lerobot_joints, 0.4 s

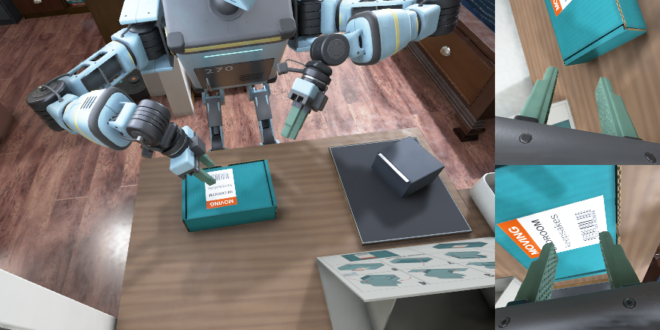R joints 126 42 -80 105 103 -76 -27, 525 -104 113, 2 43 -90, -100 0 -2, 44. L joints 149 55 -100 135 -107 50 -43, 488 105 174, 53 -52 -67, -48 47 -74, 40. Torso joints 255. Base. Camera 965 -25 708, -60 2 -80, 13 99 -7
{"right_j1.pos": 126.4, "right_j2.pos": 41.6, "right_j3.pos": -80.0, "right_j4.pos": 104.5, "right_j5.pos": 103.3, "right_j6.pos": -76.5, "right_j7.pos": -27.2, "right_grip.pos": 40, "left_j1.pos": 149.2, "left_j2.pos": 55.1, "left_j3.pos": -99.9, "left_j4.pos": 135.4, "left_j5.pos": -107.5, "left_j6.pos": 49.8, "left_j7.pos": -42.7, "left_grip.pos": 36, "t1.pos": 255.2, "forward.pos": 0.0, "left.pos": 0.0, "turn_left.pos": 0.0}

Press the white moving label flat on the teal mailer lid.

{"right_j1.pos": 128.2, "right_j2.pos": 50.9, "right_j3.pos": -75.0, "right_j4.pos": 103.8, "right_j5.pos": 109.5, "right_j6.pos": -84.4, "right_j7.pos": -34.9, "right_grip.pos": 40, "left_j1.pos": 149.2, "left_j2.pos": 55.1, "left_j3.pos": -99.9, "left_j4.pos": 135.4, "left_j5.pos": -107.5, "left_j6.pos": 49.8, "left_j7.pos": -42.7, "left_grip.pos": 36, "t1.pos": 255.1, "forward.pos": -0.1, "left.pos": -0.1, "turn_left.pos": 0.0}
